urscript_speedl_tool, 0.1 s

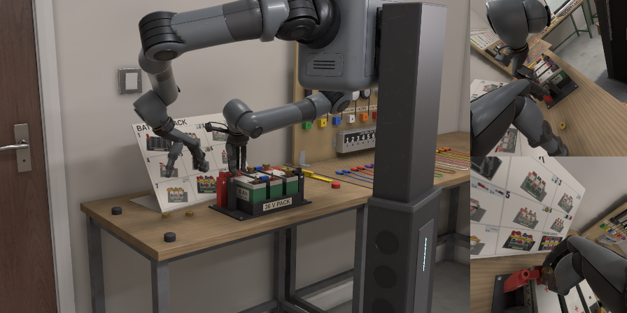R -7 415 1682, 1 100 -1, 1 1 100, 13, tips 16 33 122, 25 61 124, 6 63 124, -14 58 121. L -146 382 1533, 0 100 0, -80 0 -60, 96, tips 17 12 122, 29 -106 124, 6 -107 125, -18 -104 122. Base. Camera 538, 0 22 98, 100 0 0

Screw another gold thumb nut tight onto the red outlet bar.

speedl(in_tool([0.027, -0.004, -0.012, -0.02, 0.03, -0.07]), a=5) # right
rq_move(254) # right
set_thumb([0.000, 0.000, 0.000]) # right
set_index([0.000, 0.000, 0.000]) # right
set_middle([0.000, 0.000, 0.000]) # right
set_ring([0.000, 0.000, 0.000]) # right
speedl(in_tool([0.000, 0.000, 0.000, 0.00, 0.00, 0.00]), a=5) # left
rq_move(0) # left
set_thumb([0.000, 0.000, 0.000]) # left
set_index([0.000, 0.000, 0.000]) # left
set_middle([0.000, 0.000, 0.000]) # left
set_ring([0.000, 0.000, 0.000]) # left
set_base([0.000, 0.000, 0.00])
